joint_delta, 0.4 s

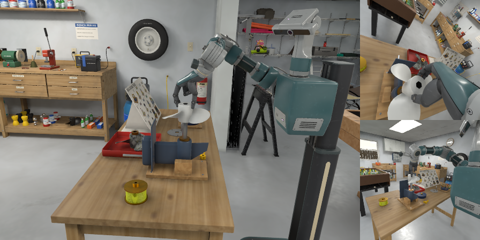R joints 121 10 -98 97 87 -100 112, 503 73 295, -1 0 -100, 86 -50 -1, 46, tips 15 15 124, 24 77 125, 6 77 125, -10 42 56, -22 41 51. Torso joints 637. Camera 488 1075 557, 3 -95 -31, -100 -4 3

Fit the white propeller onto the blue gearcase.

R462497459538464537551485t502531492i499484497m499484495r500500500l501499501
